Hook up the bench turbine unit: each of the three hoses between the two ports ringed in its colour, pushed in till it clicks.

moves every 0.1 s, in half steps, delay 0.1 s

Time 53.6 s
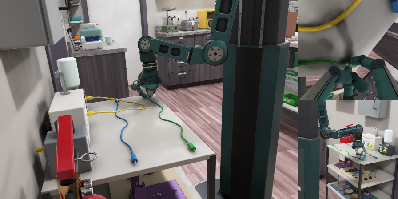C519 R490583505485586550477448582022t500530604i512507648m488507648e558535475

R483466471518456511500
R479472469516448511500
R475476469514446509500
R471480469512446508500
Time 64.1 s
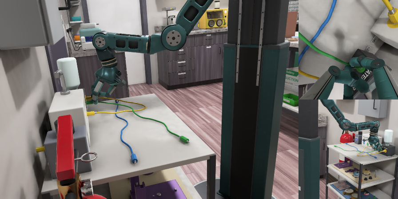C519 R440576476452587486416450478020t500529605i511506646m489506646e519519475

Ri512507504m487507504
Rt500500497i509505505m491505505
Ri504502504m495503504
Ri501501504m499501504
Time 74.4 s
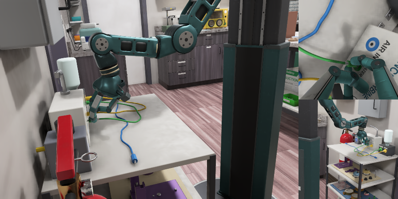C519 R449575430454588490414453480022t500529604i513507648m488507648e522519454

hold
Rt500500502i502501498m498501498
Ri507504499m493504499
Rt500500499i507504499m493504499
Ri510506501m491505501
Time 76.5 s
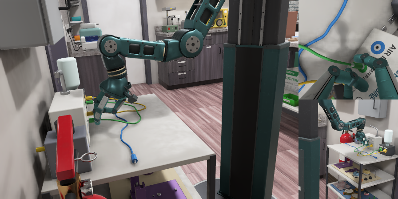C519 R453577432452587487416450477034t500529607i520511652m479512652e528523457

hold
Ri492495501m508495501
Ri484491492m515491493
Ri484491492m516491492
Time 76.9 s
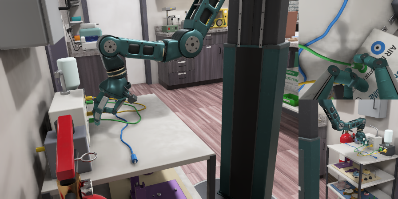C519 R453577432452587487416450477033t500529607i519511653m480511653e528523457

Ri485491491m516491491
Ri485492490m515491490
hold
hold
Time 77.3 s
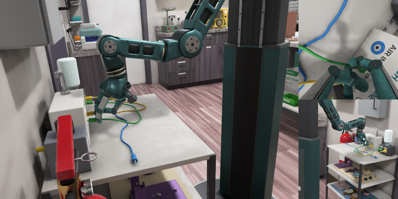C519 R453577432452587487416450477017t500529607i509505649m490506649e528523457

Rt500500498i486492490
Rt500500497
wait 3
R498498498
R492498496
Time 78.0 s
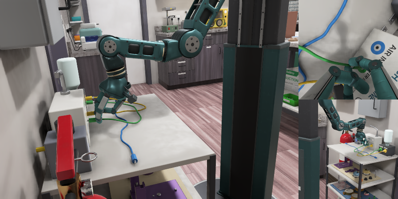C519 R453577432452587487416450477017t500529604i508505648m490506649e528523457

R488498494
R482496493
R478496493t500500503
R474496493t500499500
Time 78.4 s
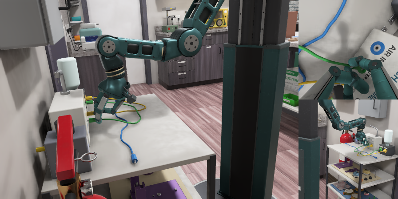C519 R452577431453587487416451477017t500529604i508505648m491505648e526522456

R474498493
R470496491t500500498
hold
hold
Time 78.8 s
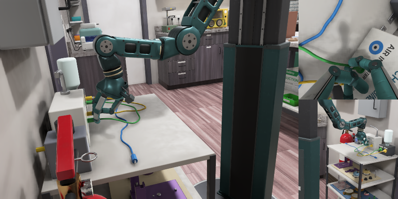C519 R451577431453588487416452477015t500528604i508504647m491505647e524521455

hold
R480498495
R490498498
R500498500
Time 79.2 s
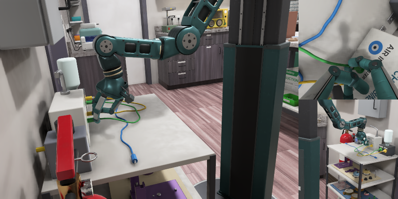C519 R451577431453587487416451477016t500529603i508504647m491505647e525521455

R506500502t500500503
R508500502t500499500
R506500502
Rt500500499
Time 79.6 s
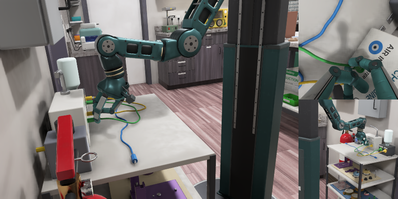C519 R451576431452587487416450477016t500529605i508505648m491505648e527523456

hold
Ri502501498m498501498
Rt500500501i507504499m493504499
Ri507504499m493504499
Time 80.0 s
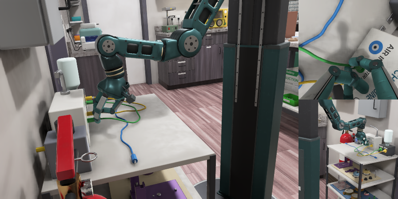C519 R452577431452587487416450477019t500529604i510506647m489506648e527522456

Rt500501502i507504499m493504499
Rt500501502i511506502m489506502
Ri509505504m491505504
Rt500499498m495503504
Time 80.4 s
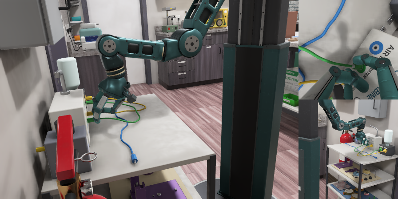C519 R452577431452587487416450477035t500530606i520511647m479512648e527523456

Ri502501503m499501503
Ri500500502
Ri500500502
Rm500500501
Rt500500501
Rt500501501
R502498500500500502500t500501502
R510486500496498510500
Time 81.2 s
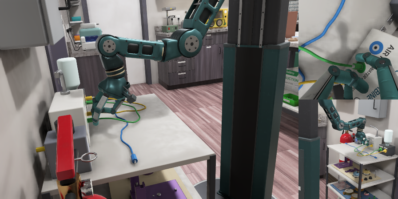C519 R452577431452587487416450477040t500529605i524514652m476514652e527523456

R524474499493494520500
R549468486491474524500
R567472466489452524500
R572482451491438516500
